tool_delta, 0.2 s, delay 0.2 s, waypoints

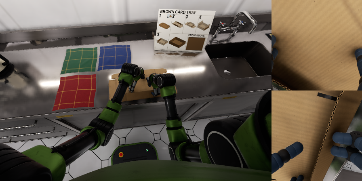R 110 745 420, -6 100 4, 45 6 -89, 41, tips 0 -29 129, 12 31 130, -12 28 130. L 13 757 477, 0 100 0, 63 1 77, 126, tips 0 74 146, 12 -73 147, -12 -73 147. Base. Camera 774, 0 87 49, 100 0 0

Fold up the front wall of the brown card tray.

R497505496502499499483t500500500i500488499m500501500 L499498509501499502489t500494502i500502501m500502501 B500500500
